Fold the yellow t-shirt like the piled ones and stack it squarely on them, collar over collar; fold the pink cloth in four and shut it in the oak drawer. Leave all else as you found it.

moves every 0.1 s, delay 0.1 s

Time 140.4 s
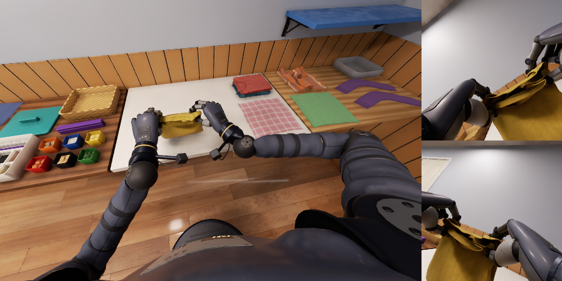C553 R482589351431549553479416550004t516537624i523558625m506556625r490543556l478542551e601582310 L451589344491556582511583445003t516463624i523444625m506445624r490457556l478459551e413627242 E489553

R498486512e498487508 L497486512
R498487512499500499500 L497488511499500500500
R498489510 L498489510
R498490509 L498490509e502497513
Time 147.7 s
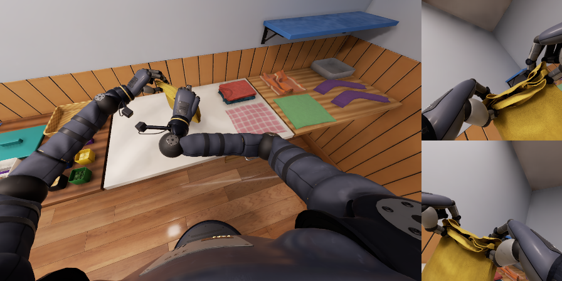C553 R475582365502547588526414545004t516537624i523557625m506556625r490543556l478542551e547597319 L450582385562553558465585460003t517463624i523444625m506446623r490457556l478459551e385586275 E489553

B523499432
R501500500 B525498425
L501500501 B526498421
R502500501 B527498421
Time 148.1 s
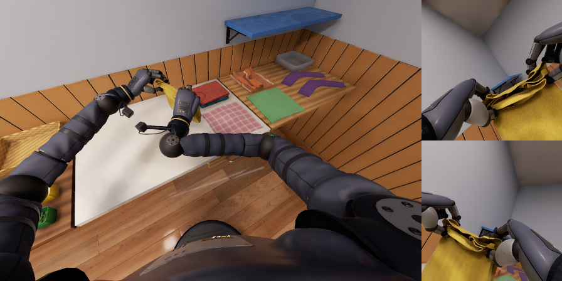C553 R475582365502547588525414545004t515537624i523557625m506556625r490543556l478542551e547598319 L450582385562553558465585460003t517463624i523444625m506446623r490457556l478459551e385586275 E489553

Rt501510497 B527498422
B526498423
B524498427
B522498433
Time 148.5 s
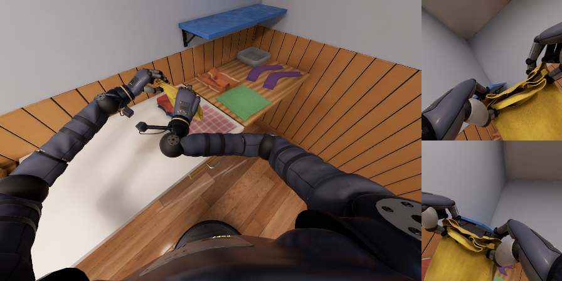C553 R475582365501547588525414545004t515538624i523557625m506556625r490543556l478542551e547598319 L450583385562553558465585460003t517463624i523444625m506446623r490457556l478459551e385586275 E489553

B520499440
B518499449
R499499498 L498499498 B514499458
B510499469
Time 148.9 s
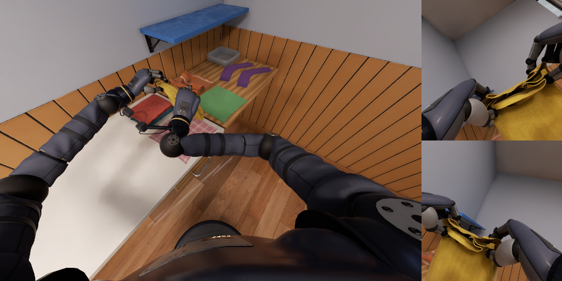C553 R475583365501547588526415545004t515538624i523557625m506556625r490543556l478542551e547597318 L450583385562553558465585460003t517463624i523444625m506446623r490457556l478459551e385586275 E489553

R499499498 B507500481
L499499498 B504500493
R498499499 L498499499 B509500507
B522500523
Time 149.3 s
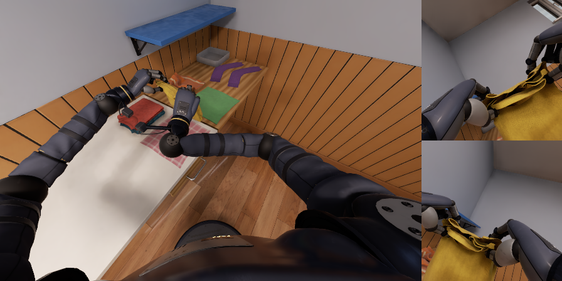C553 R474582365501547588526414545004t515538624i523557625m506556625r490543556l478542551e546598319 L450582385561553558465585460003t517463624i523444625m506446623r490457556l478459551e384586276 E489553

R498501501t501511497i500494498m500495498 L497501501 B538501538
R497503505t501510497i500495498 B549502550
B555503556
Ri499495498 L498500501t500479491 B555503555
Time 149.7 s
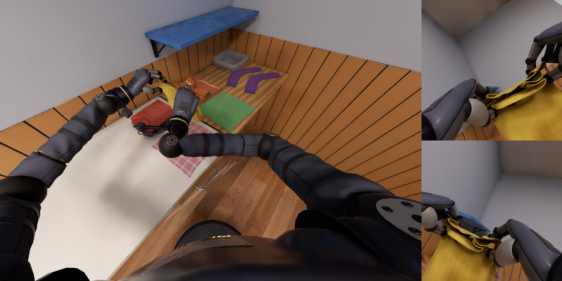C553 R474583364501547588526415545004t516538624i524557625m507556625r490543556l478542551e546597318 L449583385561553558465584460003t517463624i523444625m506446623r490457556l478459551e384586274 E489553

R499499497500500500500 B550502548
B539501537
R502499498 B523501524
L503498497
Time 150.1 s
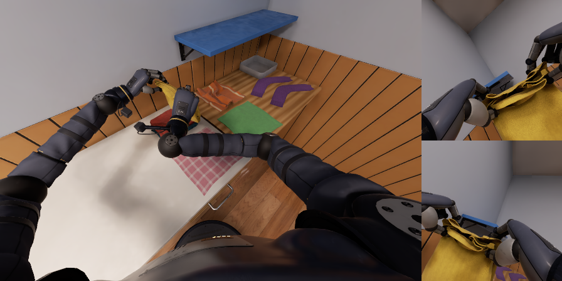C554 R474583364502548588525415546004t516538624i524557625m507556625r490543556l478542551e546597317 L449583385562553558465584459003t517463624i523444625m506446623r490457556l478459551e385586273 E489553

R503497495
hold
hold
hold
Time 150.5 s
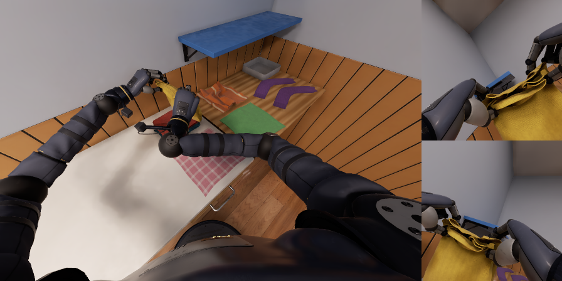C553 R474582365501547588526415545004t516538624i524557625m507556625r490543556l478542551e546598319 L449582385562553558465585460003t517463624i523444625m506446623r490457556l478459551e384586276 E489553

L499501502
hold
hold
hold
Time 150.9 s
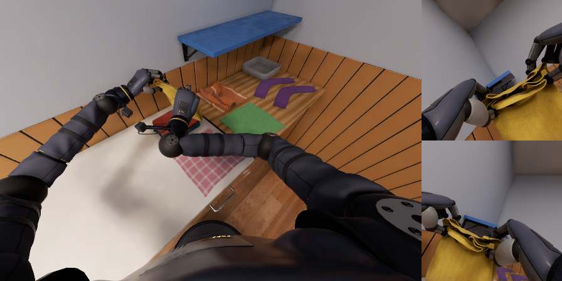C553 R474582365501547588526415545004t516538624i524557625m507556625r490543556l478542551e546598319 L450582385562553558465585460003t517463624i523444625m506446623r490457556l478459551e384586275 E489553

hold
hold
hold
hold
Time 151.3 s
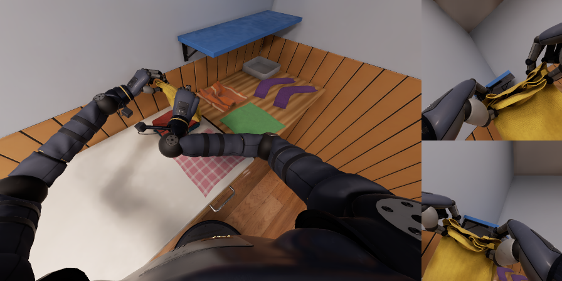C553 R474582365501547588526415545004t516538624i524557625m507556625r490543556l478542551e546598319 L450582385562553558465585460003t517463624i523444625m506446623r490457556l478459551e385586275 E489553

hold
hold
hold
hold
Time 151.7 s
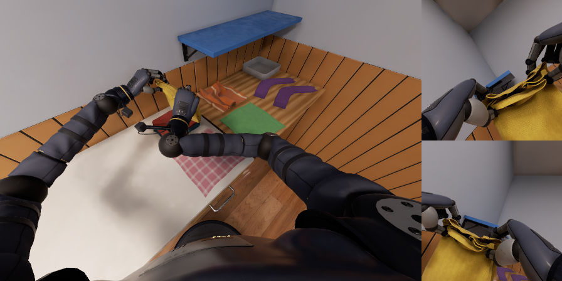C553 R474582365501547588526415545004t516538624i524557625m507556625r490543556l478542551e546598319 L450582385562553558465585460003t517463624i523444625m506446623r490457556l478459551e385586275 E489553

hold
hold
hold
R501500504 L500500504
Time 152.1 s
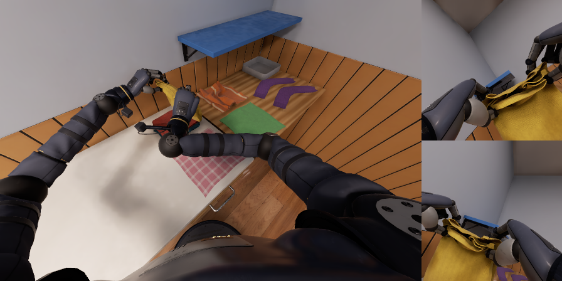C553 R474582365501547588526415545004t516538624i524557625m507556625r490543556l478542551e546598319 L450582385562553558465585460003t517463624i523444625m506446623r490457556l478459551e385586275 E489553

R501500508500500499500 L501501509
R501500512 L501501513500501500500e511502511
R501501514 L501501514e513504512
R501502515500501501500 L501502515500501501500e515504512
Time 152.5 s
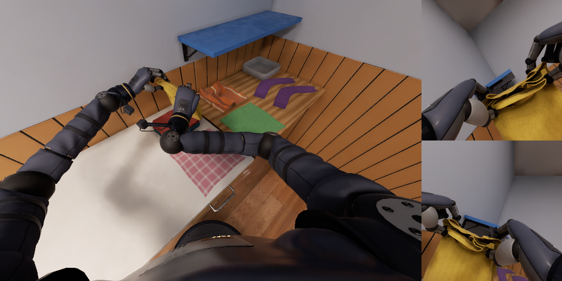C553 R475583369502547588525414545004t516538624i524557625m507556625r490543556l478542551e547597319 L450583390562553558465585460003t517463624i523444625m506446623r490457556l478459551e389587279 E489553

R500503514 L501503515e517504513
R500504515500501500500 L501504516499501501500e517502514
R500506515500501500500 L501506517e516499515
R500507515499501501500 L501506517e516497515
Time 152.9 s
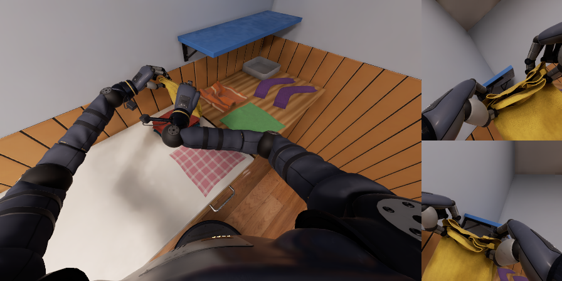C553 R475584376503547588526415545004t516538624i524557625m507556625r490543556l478542551e547596320 L450585397562554556463584460003t517463624i523444625m506446623r490457556l478459551e396588285 E489553

R499507515 L500507516500501500500e516496514
R499508513500501500500 L500507514500501501500
R499508513500501500500 L499508514
R499508512500501501500 L499508514500501501500
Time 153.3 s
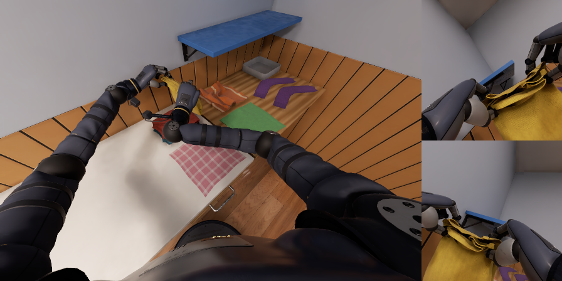C553 R474588382504548588527415545004t516538624i524557625m507556625r490543556l478542551e545596319 L450588403563555555462584460003t517463624i523444625m506446623r490457556l478459551e403586291 E489553

R499509511500501501500 L499508512
R498510509500501500500 L499509510
R498510507 L499510509
R498511506 L498511508
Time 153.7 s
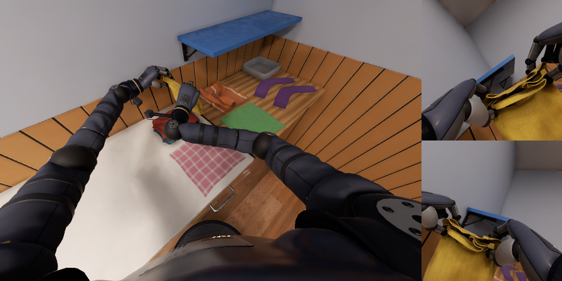C553 R473592386505548588528415545004t516538624i524557625m507556625r490543556l478542551e543597319 L450592408563555555461583461003t517463624i523444625m506446623r490457556l478459551e410583296 E489553

R499511506 L499511506500501500500
R499510505500501500500 L499510505
R499508503e497499500 L500508504
R499504501 L500504502
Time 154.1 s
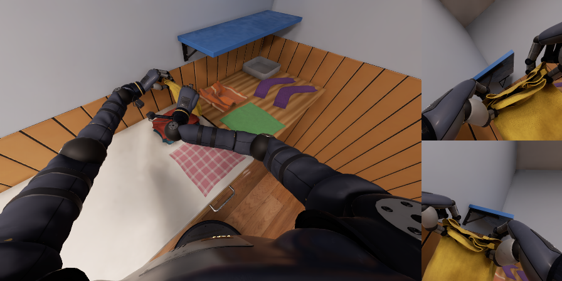C553 R473597388506548587529415545004t516538624i524557625m507556625r490543556l478542551e542598318 L449596410564555554461584461003t517463624i523444625m506446623r490457556l478459551e416580300 E489553

hold
hold
hold
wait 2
R501502499 L499502498
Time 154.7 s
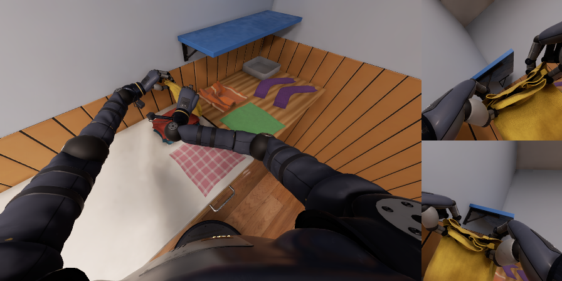C553 R473597389506548588529415545004t516538624i524557625m507556625r490543556l478542551e542598318 L449597410564555554461583461003t517463624i523444625m506446623r490457556l478459551e417580301 E489553

R501504497 L499505496
R500506496500499500500 L499506496
R499506496 L498505496
R498506496 L498506496
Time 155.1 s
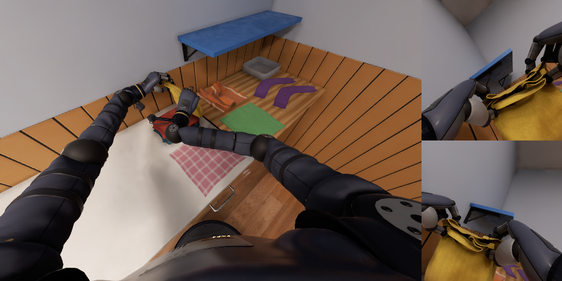C553 R473599387505548588528415545004t516538624i524557625m507556625r490543556l478542551e543599317 L449599409564555554461583461003t517463624i523444625m506446623r490457556l478459551e415582299 E489553

R497506495 L497507495
R496506495 L495507495
R495507495 L494506494500499500500
R494507494 L494507494
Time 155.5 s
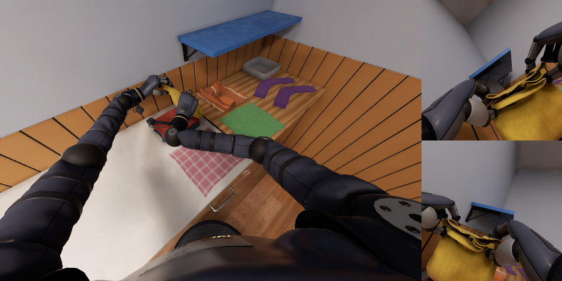C553 R471602385505548588528415545004t516538624i524557625m507556625r490543556l478542551e541600316 L447602407563555555461583461003t517463624i523444625m506446623r490457556l478459551e412586296 E489553

R494507493 L494507493
R494507493 L493507493
R493508493 L493507493
R492507493500499500500 L493507493
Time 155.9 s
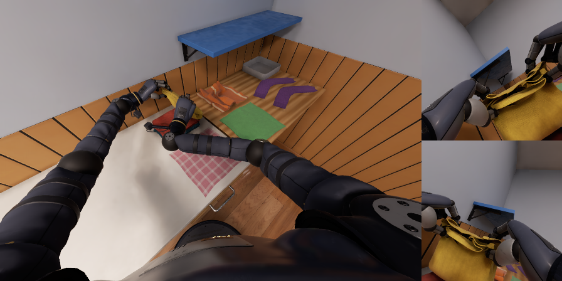C553 R468605383505548588528415545004t516538624i524557625m507556625r490543556l478542551e538602314 L444605404563555555461583461003t517463624i523444625m506446623r490457556l478459551e410589293 E489553

R493507492 L492508492
R493507492 L492507492
R492507492 L493507492
R491507492 L492507492
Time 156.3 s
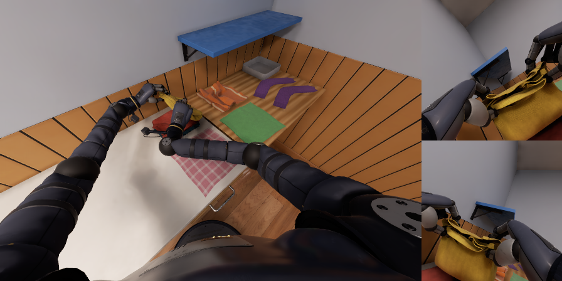C553 R465608379504548588528415545004t516538624i524557625m507556625r490543556l478542551e536603312 L441608401563555555461583460003t517463624i523444625m506446623r490457556l478459551e407592290 E489553

R492508492e492500497 L491507492
R492508491e492498499 L491508492
R492508492e492498499 L492508492
R492509492 L492509492
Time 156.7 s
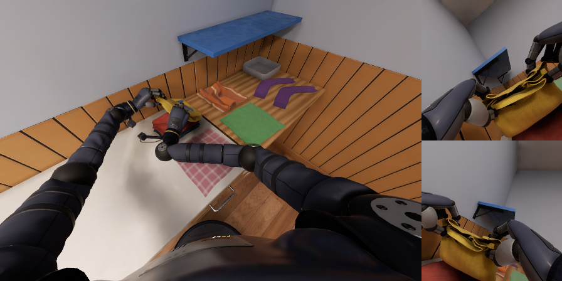C553 R461612376504548588528415545004t516538624i524557625m507556625r490543556l478542551e532603311 L437612397563555555461583461003t517463624i523444625m506446623r490457556l478459551e405594287 E489553

R492509492 L492509492
R493509492 L492509492
R493508493 L493508492499499500500
R493509493 L493509492e500510492
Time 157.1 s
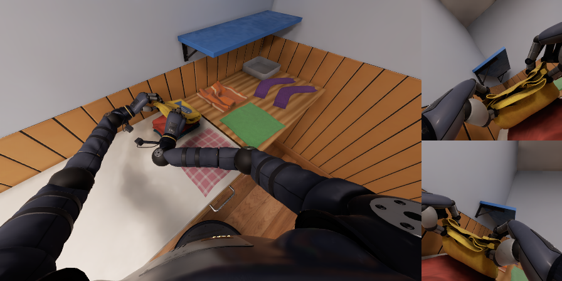C553 R458616373504548588528415545004t516538624i524557625m507556625r490543556l478542551e529605309 L434616394563555555462583460003t517463624i523444625m506446623r490457556l478459551e403597284 E489553

R493510493 L493509493500500500500
R494510493 L494510493
R494509493500499500500 L493509494
R494509494 L493509494
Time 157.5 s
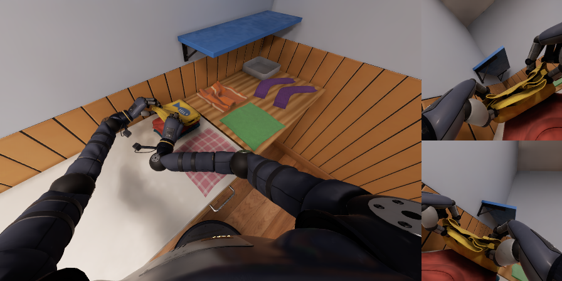C553 R455620370504548588528415545004t516538624i524557625m507556625r490543556l478542551e526606306 L431620391563555555462583460003t517463624i523444625m506446623r490457556l478459551e403600282 E489553

R494509494 L494509494
R495509494 L495509494
R495509495 L495509495
R495509496 L495509496
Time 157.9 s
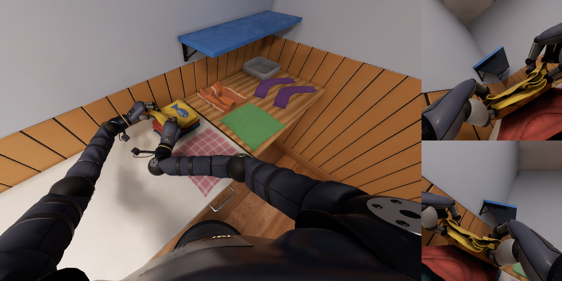C553 R453624368504548588528415545004t516538624i524557625m507556625r490543556l478542551e523607303 L428624389563555555462583460003t517463624i523444625m506446623r490457556l478459551e403601281 E489553

R496508495 L496508496
R497508496 L497508496
R497507496 L497508496
R496507496 L497507497
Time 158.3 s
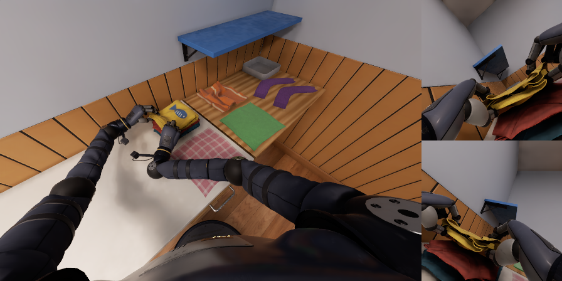C553 R451628366504548588528415545004t516538624i524557625m507556625r490543556l478542551e520608301 L427628387563555555462583460003t517463624i523444625m506446623r490457556l478459551e403601280 E489553

R497506497 L497506497
R498506498 L497506497
R498505498 L497505498
R498503498 L499503499
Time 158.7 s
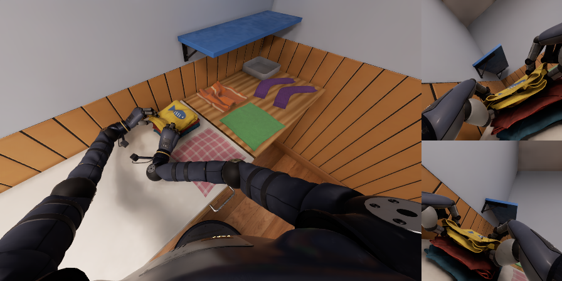C553 R450630365504548588528415545004t516537624i524557625m507556625r490543556l478542551e518609299 L426630386563555555462583460003t517463624i523444625m506446623r490457556l478459551e404602281 E489553

R499501499
hold
L499501500
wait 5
R501500500499501500500 L500501500
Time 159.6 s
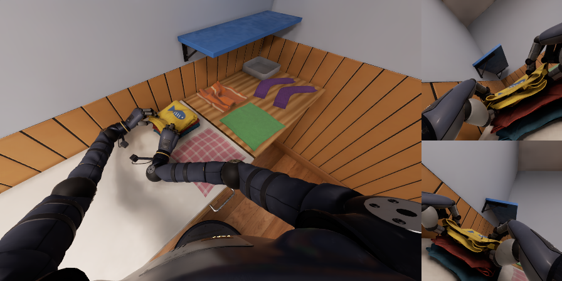C553 R450630365504548588528415545004t516537624i524557625m507556625r490543556l478542551e518609299 L425630386563555555462583460003t517463624i523444625m506446623r490457556l478459551e404602281 E489553

R501501499 L501502500
R501502499 L502502500
R502502499 L502503499
R503502500 L503503499
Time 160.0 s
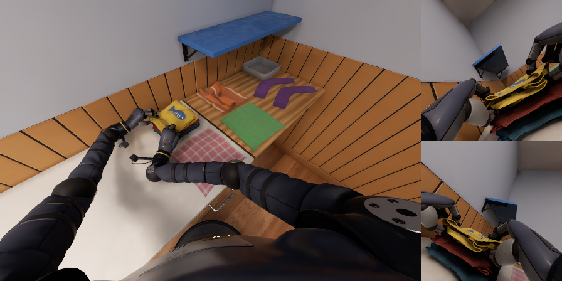C553 R450631364504549587528416546004t516537624i524557625m507557625r490543556l478542551e519609299 L426631386563555555462583460003t517462624i523443625m506446623r490457556l478459551e404602280 E489553

R503502500t501513495i499494498m499493497 L503503500m500508497
R502502499t501514495i499493498 L503503500
R501502499t501516494i498492497m499492496
R501502500t501518493i498491497m499491496 L502503500
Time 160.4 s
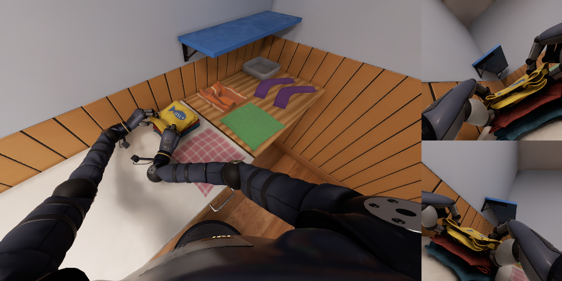C553 R451631364504548587528415545004t516538624i524557625m507557625r490543556l478542551e519609299 L427631386563555555462583460003t517462624i523443625m506446624r490457556l478459551e404602280 E489553

Rt502520492i498490496m499490495
R501501500500501500500t502522491i498489496m499489495
hold
hold
R501500501 L502501501
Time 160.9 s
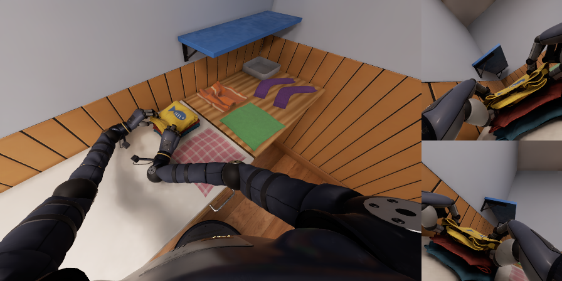C553 R451631364505548588528415545003t515538624i524556625m507557625r490543556l478542551e519610299 L427631386563555555462583460003t517462624i523443625m506446624r490457556l478459551e404603280 E489553

R501499502t501516494i498493497m499492496r500499502l500499501 L502500501t500485495i499507498m499504498r500501502l500500501
R501498502t500503498i499500499m499500499r500498506l500499503 L502500501t498497498i500500499m500497500r500502506l500501503
R501498502t500496500i500504500m500504500r500498505l501497506 L502499502t498504500i501496500m500493501r500503507l501502507
R501497502t500491500i500508500m500509500r500498507l501498507 L503498502t498509500i500492500m501490501r500501507
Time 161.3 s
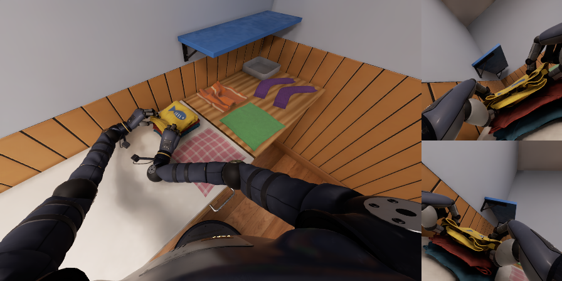C553 R451631365505548587528415545007t515536624i524558625m506558625r490541561l478540554e519609299 L427631386563555555462583460007t517463623i524441625m506442624r490460561l478460555e404602280 E489553

R501497502i500506501m500506501r500499505 L503497502t497509501m500492501
R501498501t500488500i500508500m500508500r500499503 L502498501t498513501i500492500m500493501r500499503l500500502
R501498500t500489500i500504500m500504500r500500502 L501499501t498512501i500496500r500500502
R500499498t499489501r500500501e502498503 L498500499t498512501i500498500m500498500
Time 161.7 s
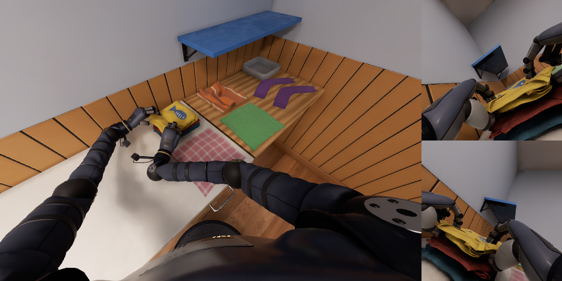C553 R452629365505548587528415545024t516528623i524567625m506567625r490540566l479539559e520609300 L428629386563555555462583460023t515471623i524432625m506433625r490460566l478461559e404602280 E489553

R499501495t499491501 L494501497
R499501491 L490502496t498510502
R498501488 L489502495
R498502488t498494501 L489502494
